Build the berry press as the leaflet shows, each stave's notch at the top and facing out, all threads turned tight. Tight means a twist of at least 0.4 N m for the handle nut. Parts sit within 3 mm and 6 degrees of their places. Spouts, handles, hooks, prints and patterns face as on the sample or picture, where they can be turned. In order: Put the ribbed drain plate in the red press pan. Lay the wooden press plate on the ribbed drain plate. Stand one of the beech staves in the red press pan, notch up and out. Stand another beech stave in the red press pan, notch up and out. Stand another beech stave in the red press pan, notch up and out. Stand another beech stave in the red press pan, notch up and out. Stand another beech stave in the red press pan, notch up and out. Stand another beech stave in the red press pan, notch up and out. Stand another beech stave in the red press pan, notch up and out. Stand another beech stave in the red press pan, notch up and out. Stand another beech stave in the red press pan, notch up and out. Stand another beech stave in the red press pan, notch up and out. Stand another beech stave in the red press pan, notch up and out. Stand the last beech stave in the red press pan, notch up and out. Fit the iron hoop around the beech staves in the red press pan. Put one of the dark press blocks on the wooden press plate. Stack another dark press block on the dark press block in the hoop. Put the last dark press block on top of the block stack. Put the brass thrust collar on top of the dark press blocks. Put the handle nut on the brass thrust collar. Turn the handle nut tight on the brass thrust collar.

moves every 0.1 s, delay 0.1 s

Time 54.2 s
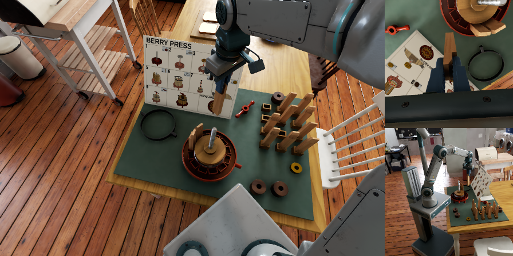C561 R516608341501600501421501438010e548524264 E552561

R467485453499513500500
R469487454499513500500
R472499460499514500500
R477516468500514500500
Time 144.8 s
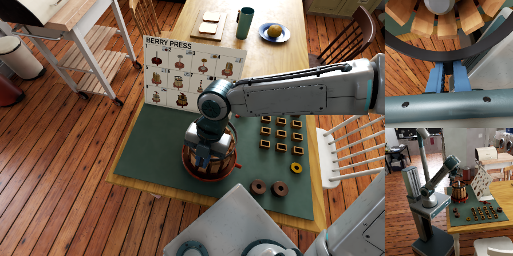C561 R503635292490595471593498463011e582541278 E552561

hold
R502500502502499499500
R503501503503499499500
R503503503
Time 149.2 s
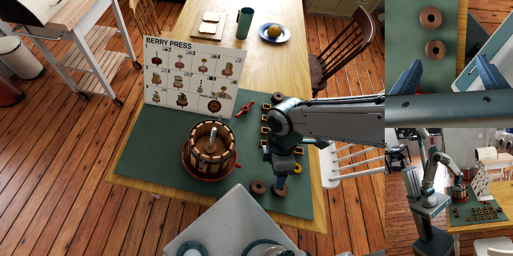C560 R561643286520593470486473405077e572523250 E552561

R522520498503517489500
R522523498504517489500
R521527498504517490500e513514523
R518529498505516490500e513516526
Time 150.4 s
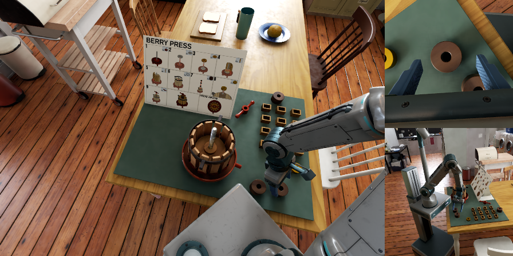C561 R576671284534589469432500427077e580539276 E552561

hold
R504507498
R508514496
R510519495
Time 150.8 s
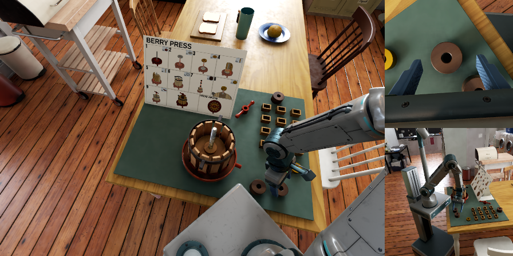C560 R577673284534589469432500427077e581540277 E552561

R508520496
R505521497
R502520499
R501513500
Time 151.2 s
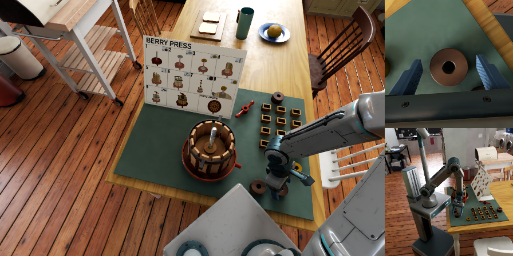C561 R580681283534589469432500427077e584546282 E552561

hold
hold
R499499500500500500460
R499500500500500500460
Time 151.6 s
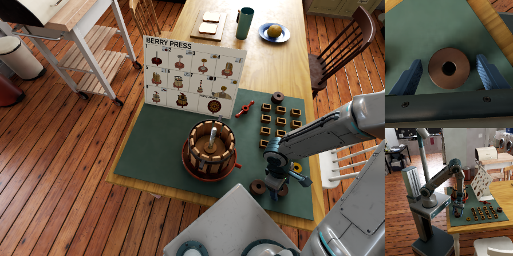C561 R580683283534589469432500427077e584549285 E552561

R500500500500500500460
R500500500500500500490
R500498500500500500490
R498489501500500500490
R495478502
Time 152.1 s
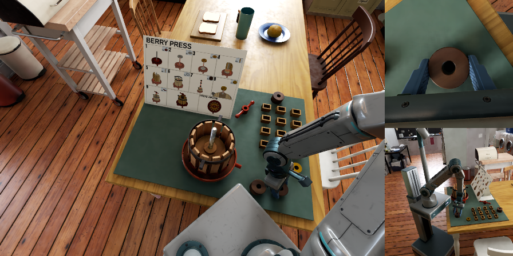C561 R580683283534589469432500427053e584548285 E552561

R486468506
R477461511
R471457514
R469457514e481476478
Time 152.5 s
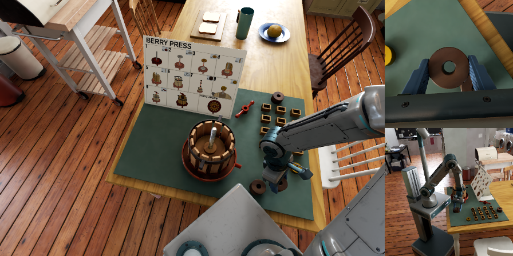C561 R573669286534589469432501427053e579539277 E552561

R468457514e482480479
R467458515
R467458515
R467458516
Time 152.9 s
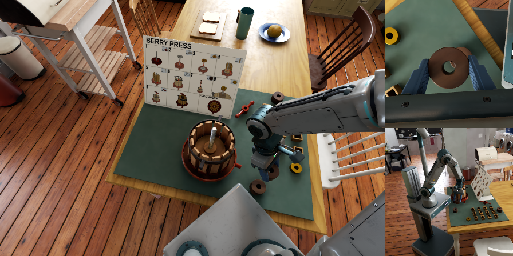C561 R560652292535589469432501427053e571530268 E552561

R467459516499499500500
R466459516
R465460516
R464461516
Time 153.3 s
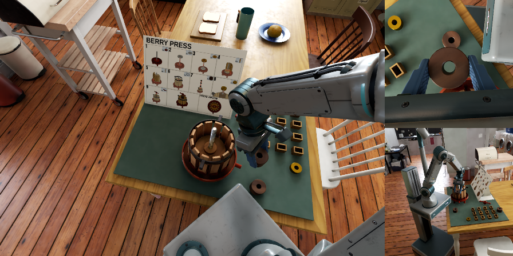C561 R546635299535588469433501426053e563525263 E552561

R463464517
R461466518
R460470519
R458474520
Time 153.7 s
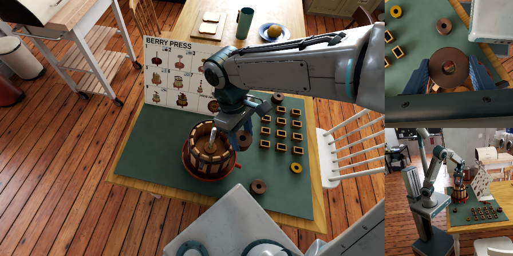C561 R531620306535588469432501426053e557524263 E552561

R460480519
R464486517
R477497511
R488505506
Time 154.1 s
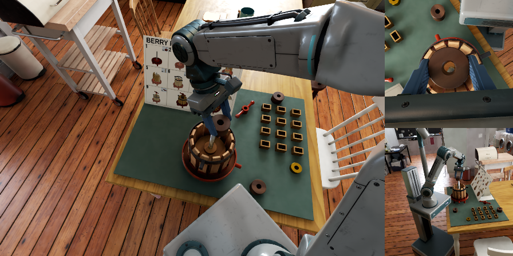C561 R515612313535588469432501426053e552528272 E552561

R497506501
R499503500
hold
hold
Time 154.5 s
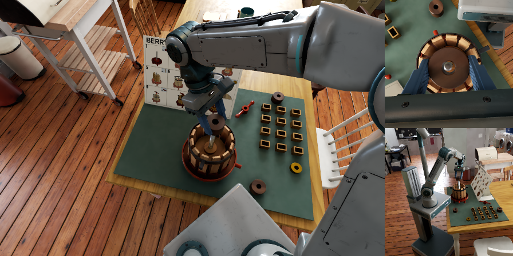C561 R513615314535588469432501426053e551530275 E552561

R502502501e503503504
R503505502
R503506502
R501505500
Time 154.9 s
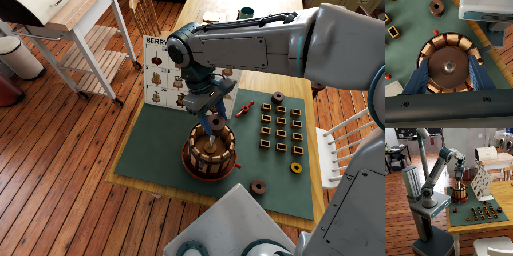C561 R514616315535588469432501426053e552531276 E552561

R500506499
R500510500
R500518500
R500526500
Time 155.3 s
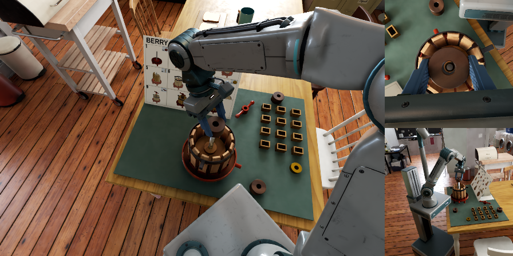C561 R514619315535588469432501426053e552532278 E552561

R500534500
R500540500
R500543500
R500543500500500500500
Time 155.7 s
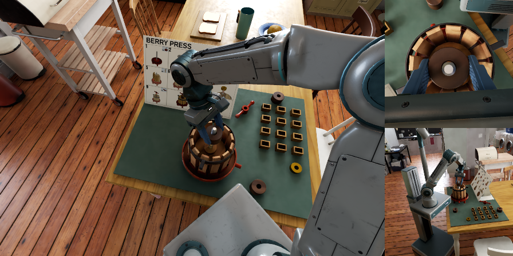C561 R514634315535588469432501426053e552537284 E552561

R500541500e499520522
R500537500e499520520
R500528500e499515514
R500518499e498510509
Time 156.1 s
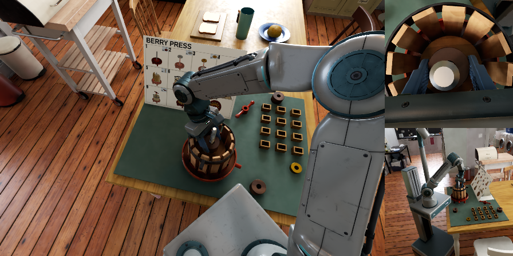C561 R514650315535588469433501426053e551545292 E552561

R500508499
hold
hold
R500504500500500500512
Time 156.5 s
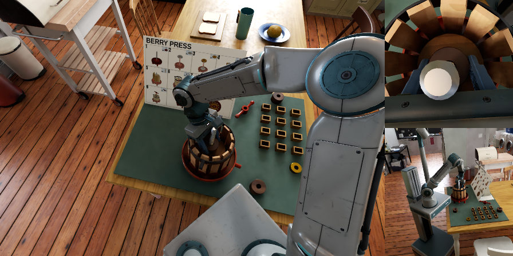C560 R514652315536588469433501426053e550547295 E552561

R500500500
R500488499500501500500
R500470499500502501512
R501456499501505501500
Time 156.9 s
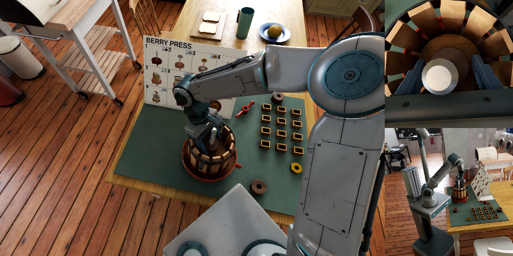C561 R514649315535588469432501427077e550546293 E552561

R502450499501507501500
R509456493500509501500
R519470487500510501500
R532493481500511500500
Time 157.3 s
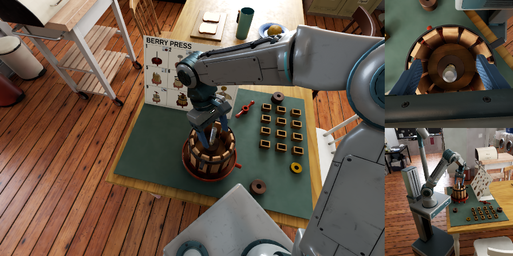C561 R516632313531589466425501434077e553536283 E552561

R540511476500510500500
R544522474500509500500
R543525474500509500500e520494484
R541530476500509500500
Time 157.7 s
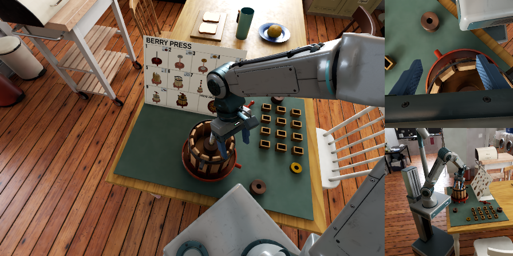C561 R532636303525589463416501445077e559530272 E552561

R538535477500510500500
R534541480500509500500
R529545482499509500500
R527547484499509500500
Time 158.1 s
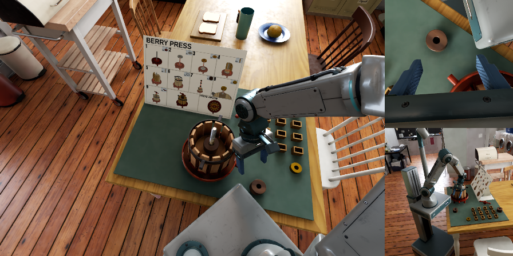C560 R547651294520589459410500457077e567531271 E552561

R524546485499510499500
R519539488500507499500
R512530493500504500500
R505516497
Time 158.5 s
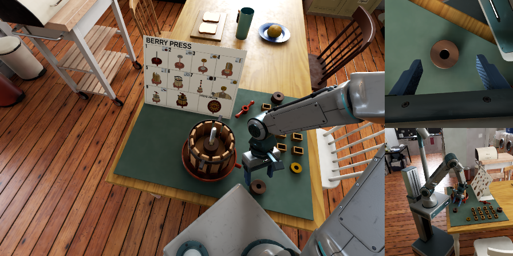C561 R556668288515589456405500467077e575539280 E552561

R501506499
R500500500
hold
hold
hold
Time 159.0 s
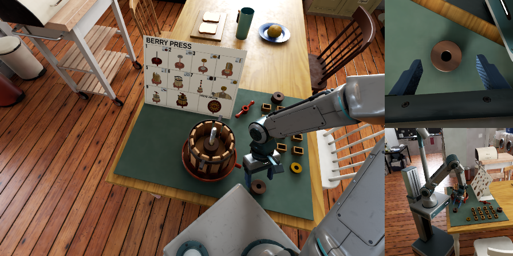C561 R557671288515589456405500468077e576542283 E552561

R502505497
R505511493
R506514491
R506515492e506510507
R504518494e505513511
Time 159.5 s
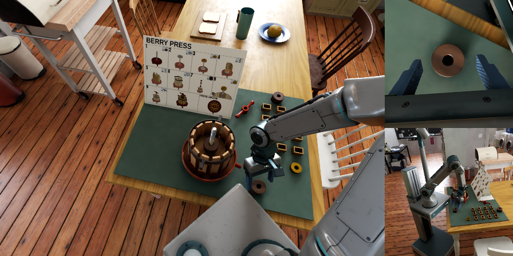C561 R558675286515589456405500468077e577544284 E552561

R503522496e503516515
R501521498e501516515
R500517500e500514512
R500509500e499508507
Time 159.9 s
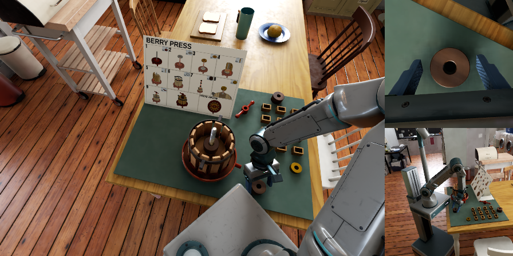C561 R559683284514589456405500468077e578550289 E552561

Re499503503
R500500500
R500500500500500500460
R500500500500500500460
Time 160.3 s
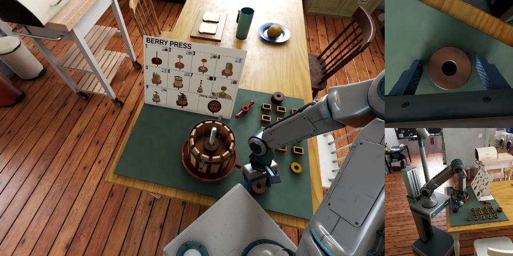C561 R559685284515589456405500468077e578552291 E552561

R500500500500500500460
R500500500500500500490
R500498500500500500490
R500487500500500500490
R499474501
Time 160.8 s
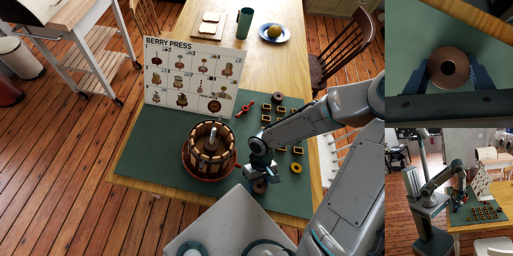C561 R559685284515589456405500468053e578552291 E552561

R494460503
R489452506
R485449510
R481449512500500500500
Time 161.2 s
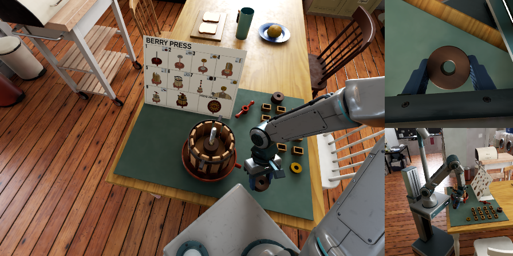C561 R557671285515589456405500468053e576541281 E552561

R478451515
R475452516
R473454517e485486482
R472455518500500500500e486489486
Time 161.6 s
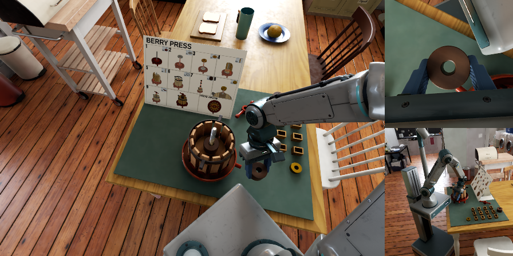C561 R549651291515589457405501468053e569530270 E552561

R471456519
R470457519
R469459520
R468460521
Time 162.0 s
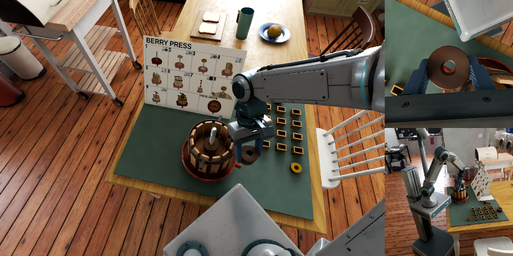C561 R537633299516589457405501468053e563526264 E552561

R465464523500499499500
R463470524
R463479524
R467488522
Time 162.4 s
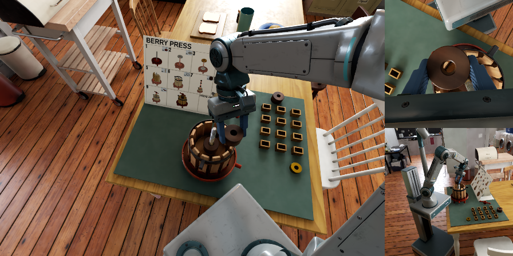C560 R523618308517589458405502467053e558527268 E552561

R478499514
R489507507
R497507502
hold
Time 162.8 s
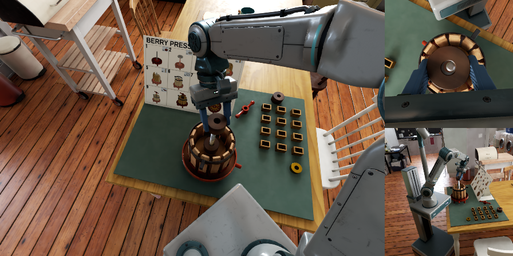C561 R513616314517589457405502468053e555531276 E552561

hold
hold
hold
R500502499
R500504499
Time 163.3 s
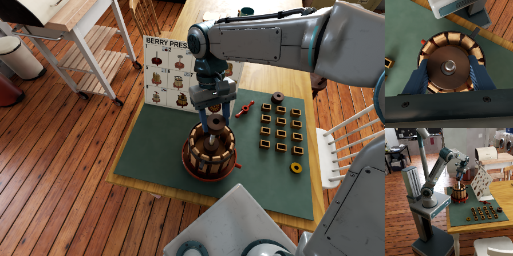C561 R513617314517589458405502468053e554531276 E552561

R501508499
R500511499
R500519500
R500527500e504511514
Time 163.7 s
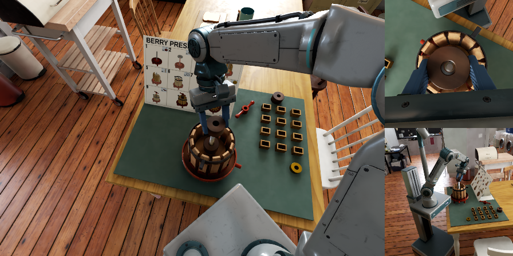C561 R513620314517589458405502468053e554532277 E552561

R501536500
R500540500
R500541500
R500539500500500500500
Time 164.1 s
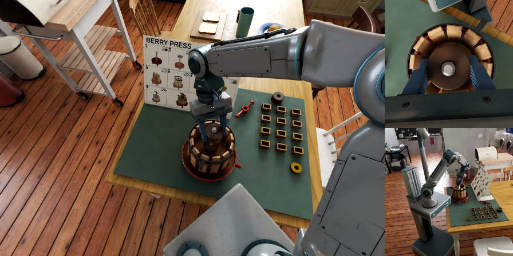C561 R513633314517589457405502467053e555537284 E552561

R500530500
R500519500
R500509499
hold
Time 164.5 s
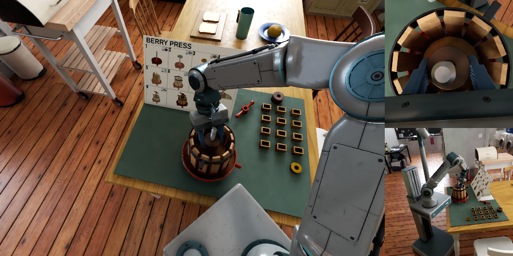C561 R513645314517589457406502467053e555543290 E552561

hold
R500503499500501500512
R500500499
R500488499
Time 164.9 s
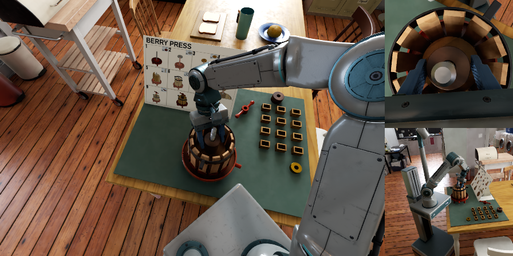C561 R513646314516589457405501468065e555543290 E552561

R501472500501500500512
R502458502504500501500
R503450504506500502500
R507446508508499503500
